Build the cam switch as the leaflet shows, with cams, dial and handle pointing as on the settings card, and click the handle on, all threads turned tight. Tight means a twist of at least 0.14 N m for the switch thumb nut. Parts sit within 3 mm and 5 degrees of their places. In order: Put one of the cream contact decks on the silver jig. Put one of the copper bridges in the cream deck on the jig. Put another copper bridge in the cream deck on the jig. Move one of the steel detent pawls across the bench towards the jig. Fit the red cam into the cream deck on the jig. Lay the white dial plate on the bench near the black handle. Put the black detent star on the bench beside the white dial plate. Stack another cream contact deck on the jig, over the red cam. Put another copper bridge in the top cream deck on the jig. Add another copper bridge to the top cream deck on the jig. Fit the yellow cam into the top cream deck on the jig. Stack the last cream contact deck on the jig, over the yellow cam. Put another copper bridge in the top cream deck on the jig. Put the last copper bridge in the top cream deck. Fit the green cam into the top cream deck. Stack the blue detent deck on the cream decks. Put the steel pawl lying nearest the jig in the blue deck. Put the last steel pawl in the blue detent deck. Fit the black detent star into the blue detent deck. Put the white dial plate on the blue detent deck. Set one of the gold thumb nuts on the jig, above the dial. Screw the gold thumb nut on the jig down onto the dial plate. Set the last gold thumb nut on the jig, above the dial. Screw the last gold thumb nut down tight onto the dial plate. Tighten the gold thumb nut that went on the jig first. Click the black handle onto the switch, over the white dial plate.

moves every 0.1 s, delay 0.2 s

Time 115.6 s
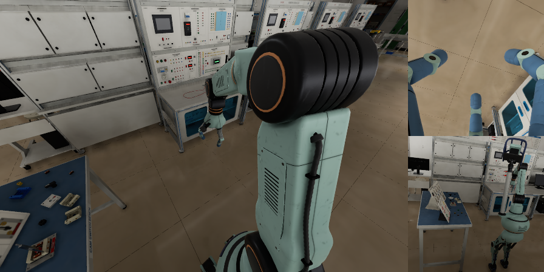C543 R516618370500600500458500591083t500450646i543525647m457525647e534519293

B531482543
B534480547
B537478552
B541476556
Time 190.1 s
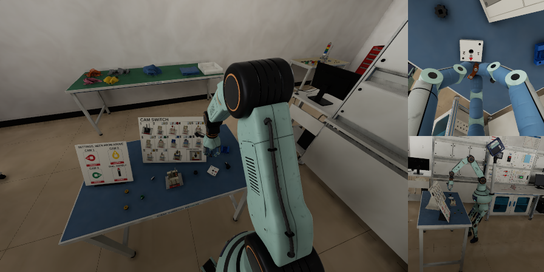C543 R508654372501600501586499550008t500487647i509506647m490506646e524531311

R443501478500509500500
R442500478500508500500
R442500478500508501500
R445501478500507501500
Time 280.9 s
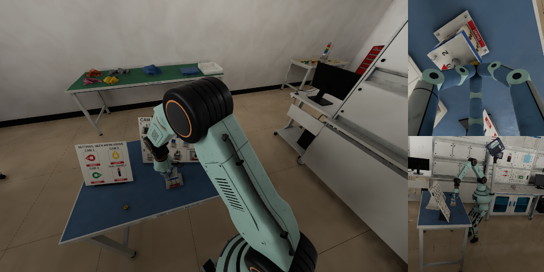C543 R456662346500600501417500444005t500490645i510505646m491505646e501537304

R501502500499560501500
R501502500500560500500
R501502500500560500500
R501502499499561500500
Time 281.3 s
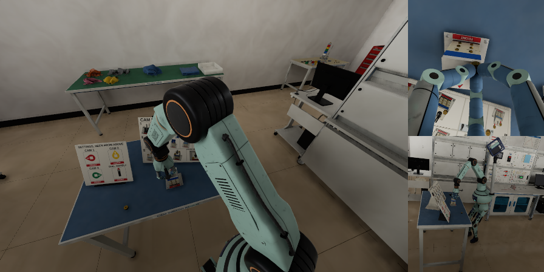C543 R456662346500600500404499529005t500491645i510505646m491505646e501537304

R501502499499560500500
R501502499500560500500
R501502499500560500500
R500502499500560501500
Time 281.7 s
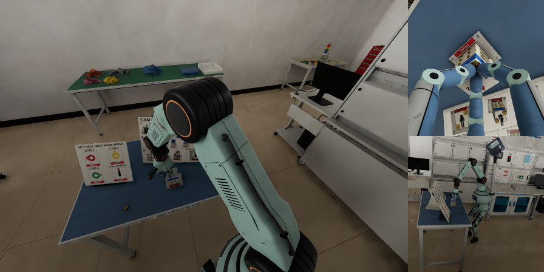C543 R456662346500600500464500593005t500491645i510505646m491505646e501537304

R500502499500561501500
R500502499499560500500
R500502499499561500500
R500502499500561500500
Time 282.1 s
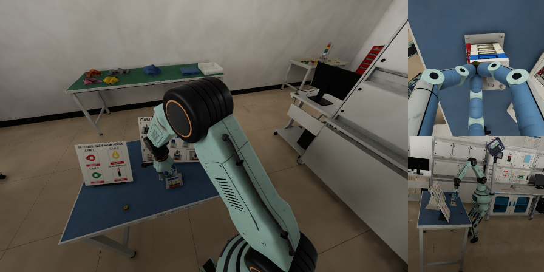C543 R456662346500600501549499587005t500491645i510505646m491506646e501537304

R500502499500561501500
R499502499500560501500
R499502500500561500500
R499502500499556500500
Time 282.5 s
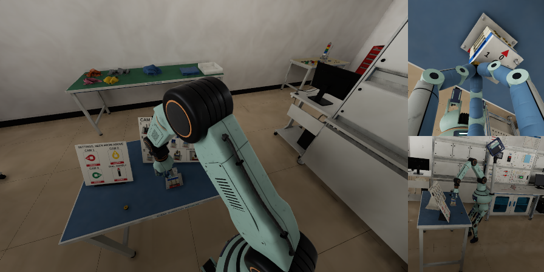C543 R456662346500600501600500504005t500491645i510505646m491506646e501537304

R499500500500535500500t500501499i495498497m504497497
R500499500500509500500t500498500i499500499m500500499
R500499500500478500500t500496502i502502501m497501501
R499498500500454500500t500495502i503502501m496502501
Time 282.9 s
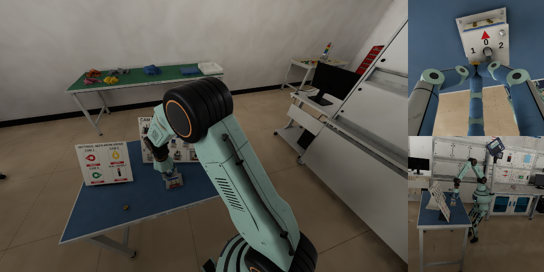C543 R456662345500600500589500454005t500490645i510505646m491505646e501537304

R499499500500444500500
R500500500500441500500
R501500500500441500500
R500500500500440500500
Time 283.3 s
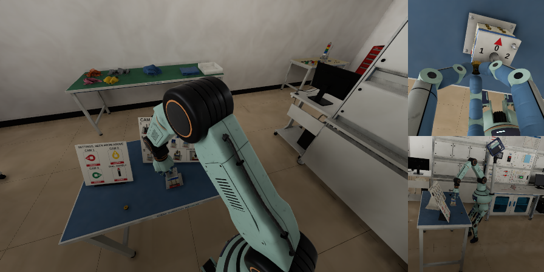C543 R456662346500600500598500519012t500486647i512507647m488507647e501537304

R500500500500441500500
R500500500500441499500
R500500500500442499500
R500501500500440500500
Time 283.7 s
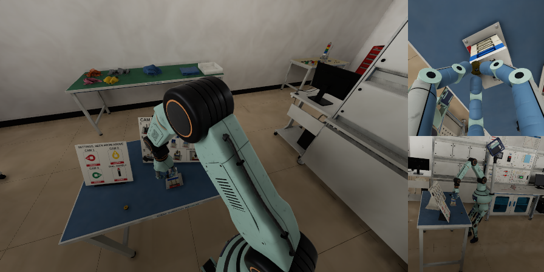C543 R456662346500600500546500589013t500485647i513507647m487507647e501537304

R500500500500441500500
R500500500500442500500
R500500500500441500500
R500500500500441499500
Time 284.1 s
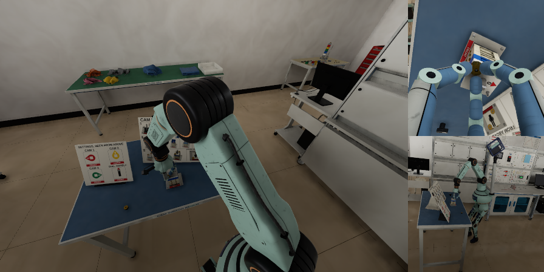C543 R456662345500600500450500587013t500485647i513507647m487507646e501537304

R500500500500440499500
R500501500500441500500
R500501500500441500500
R500500500500442500500
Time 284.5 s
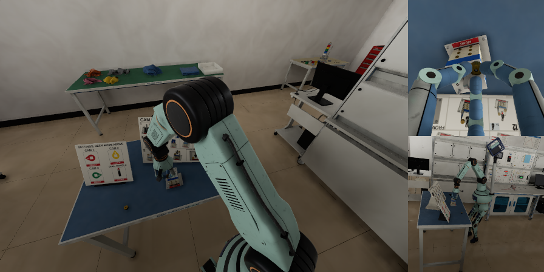C543 R456662345500600500403500526013t500485647i513507647m487507646e501537304

R500500500500441500500
R500500500501440500500
R500500500501441499500
R500500500500440499500
